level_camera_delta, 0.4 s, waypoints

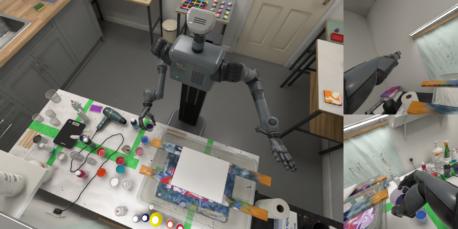R -136 1122 487, 45 51 -73, -83 -7 -56, 48, tips 17 12 124, 26 76 124, 6 76 124, -15 74 121. L 576 1009 224, -15 67 -73, -30 67 67, 28, tips 58 -103 74, 33 -143 97, 6 -153 101, -22 -144 97. Base. Camera 1365, 1 89 46, 100 -1 0

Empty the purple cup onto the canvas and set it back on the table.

R521421451500479504485t500513499i499494499m500496499r500499500 L500500500500500500501i500500500r500500499 B500500500
